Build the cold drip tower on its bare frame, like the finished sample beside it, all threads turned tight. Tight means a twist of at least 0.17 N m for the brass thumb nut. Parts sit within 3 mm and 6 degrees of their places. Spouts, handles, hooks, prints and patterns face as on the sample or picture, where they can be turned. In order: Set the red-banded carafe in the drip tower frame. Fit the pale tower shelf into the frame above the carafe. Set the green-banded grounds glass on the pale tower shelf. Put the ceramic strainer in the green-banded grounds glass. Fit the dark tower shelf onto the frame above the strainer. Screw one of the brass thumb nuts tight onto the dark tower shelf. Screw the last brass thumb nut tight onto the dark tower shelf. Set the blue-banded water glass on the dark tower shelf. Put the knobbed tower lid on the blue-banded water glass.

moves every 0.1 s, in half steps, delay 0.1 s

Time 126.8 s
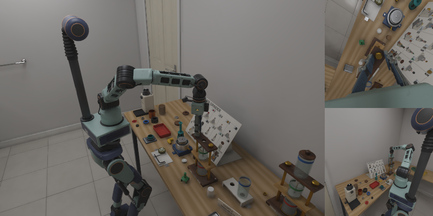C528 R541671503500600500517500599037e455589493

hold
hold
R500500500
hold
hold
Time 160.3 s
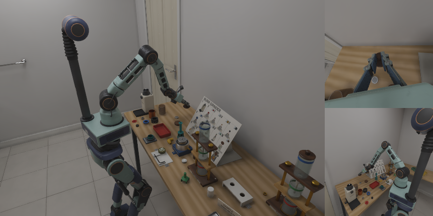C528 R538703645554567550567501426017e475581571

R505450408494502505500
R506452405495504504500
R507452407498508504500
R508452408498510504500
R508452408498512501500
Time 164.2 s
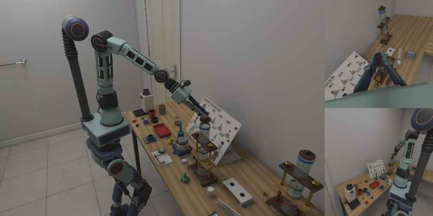C528 R546639490571564469460501409017e423554539

hold
hold
hold
R502510499498500501500
R502520499
R501522502
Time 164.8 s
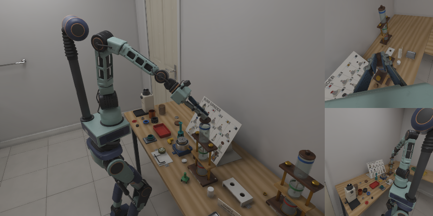C528 R546640490570564469460500409017e424554539

R500516500
R500512500
R500512500
hold
hold
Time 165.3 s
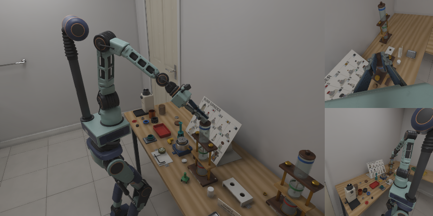C528 R546645490570564469460500409017e426554540

hold
R500500500500500500513
hold
hold
hold
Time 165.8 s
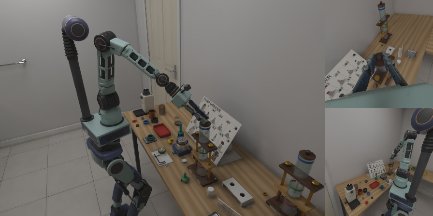C528 R546645490570564469460500409030e427554540

R498498501
R496484501
R493468500500500500530
R493452500
R494442502
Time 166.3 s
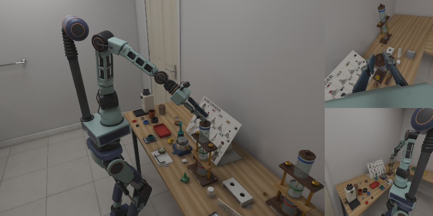C528 R545640490570564469459500409032e424554540

R495432504
R498424501e495496559
R502432503e499498548
R504446505e497500530
R499468498
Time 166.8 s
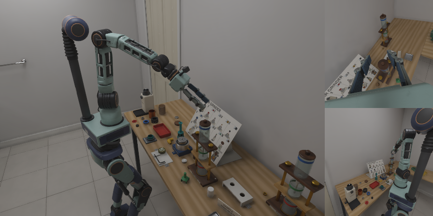C528 R544622491570564469460500408060e420553552

R500488500
hold
R502500499
hold
hold
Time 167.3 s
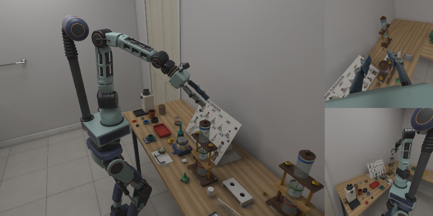C528 R544619491570564469460500408060e420553554

hold
hold
hold
hold
hold
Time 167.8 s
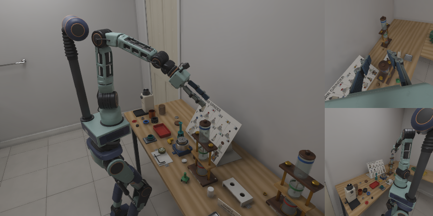C528 R544619491570564469460500408060e420553554

hold
hold
hold
hold
hold
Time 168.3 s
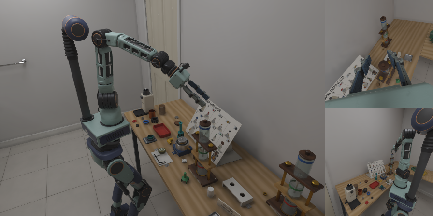C528 R544619491570564469460500408060e420553554

done
